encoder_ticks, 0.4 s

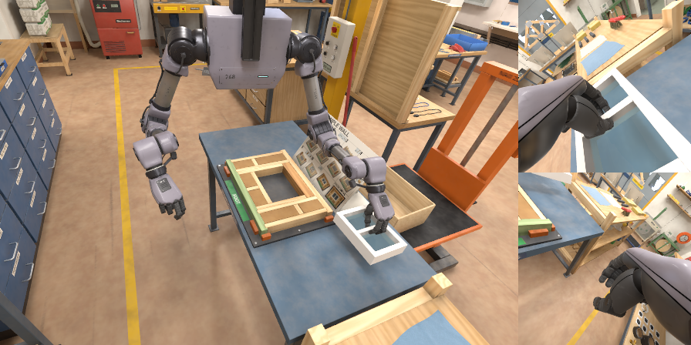R joints -11 24 127 35 -77 -14, 399 -289 160, 0 0 -100, 87 50 0, 29, tips 15 25 124, 22 69 126, 5 68 125, -11 40 66, -27 38 60. L joints 9 17 93 13 -63 12, 541 387 115, 5 -5 -100, -99 -17 -4, 8, tips 16 -36 124, 22 -60 125, 5 -59 125, -12 -43 56, -28 -40 51. Torso joints 615. Base. Camera 1093 -206 894, -74 21 -64, 21 97 8
1923,2322,3492,2443,1172,1890,29,15,25,124,22,69,126,5,68,125,-11,40,66,-27,38,60,2145,2246,3109,2195,1336,2189,8,16,-36,124,22,-60,125,5,-59,125,-12,-43,56,-28,-40,51,615,0,0,2048

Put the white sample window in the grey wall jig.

1925,2311,3491,2439,1168,1886,29,15,25,124,22,69,125,5,69,125,-12,40,65,-27,38,59,2146,2252,3110,2198,1334,2189,0,19,-59,115,21,-48,120,5,-48,120,-12,-42,56,-27,-40,51,615,11,-65,2046
